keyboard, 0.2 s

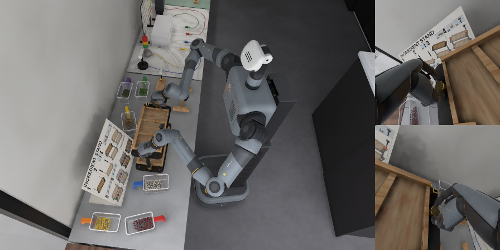R -129 1241 953, 0 100 1, -86 -1 51, 9, tips 15 30 123, 25 65 124, 6 45 64, -14 43 57. L -169 1243 611, 1 100 -1, 99 0 16, 10, tips 16 -28 123, 25 -63 125, 6 -45 63, -14 -43 57. Base. Camera 1462, 4 84 55, 100 -5 0

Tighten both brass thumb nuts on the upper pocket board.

R> q1 x9 thumb -5 -18 12 index 1 16 12 L> q1 x10 thumb -3 19 12 index 1 -17 13
